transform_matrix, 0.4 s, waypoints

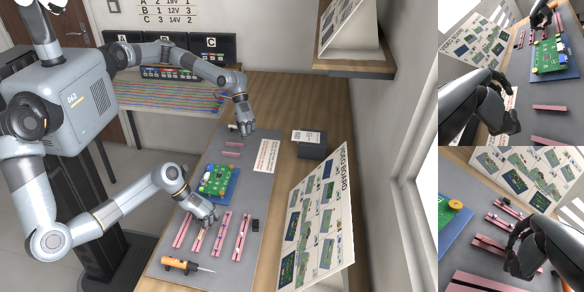R 488 -87 831, 0 0 -100, 98 -20 0, 1, tips 17 33 107, 25 57 110, 6 44 70, -13 40 62. L 537 312 913, 0 0 -100, -55 83 0, 16, tips 17 -23 108, 26 -69 109, 6 -44 75, -13 -40 66. Base. Camera 752 -691 1653, -24 75 -61, 96 26 -6
right matrix: 0.199 0.980 0.000 0.488 0.980 -0.199 0.002 -0.087 0.002 0.000 -1.000 0.831; gripper: 0.001; thumb: 0.017 0.033 0.107; index: 0.025 0.057 0.110; middle: 0.006 0.044 0.070; ring: -0.013 0.040 0.062
left matrix: -0.832 -0.555 -0.002 0.537 -0.555 0.832 -0.005 0.312 0.004 -0.003 -1.000 0.913; gripper: 0.016; thumb: 0.017 -0.023 0.108; index: 0.026 -0.069 0.109; middle: 0.006 -0.044 0.075; ring: -0.013 -0.040 0.066
base: 0.000 0.000 0.000

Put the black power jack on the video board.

right matrix: 0.208 0.978 0.001 0.496 0.978 -0.208 0.002 -0.039 0.002 0.000 -1.000 0.867; gripper: 0.000; thumb: 0.020 0.049 0.100; index: 0.024 0.041 0.099; middle: 0.006 0.044 0.066; ring: -0.013 0.041 0.058
left gripper: 0.017; thumb: 0.017 -0.024 0.107; middle: 0.006 -0.044 0.074
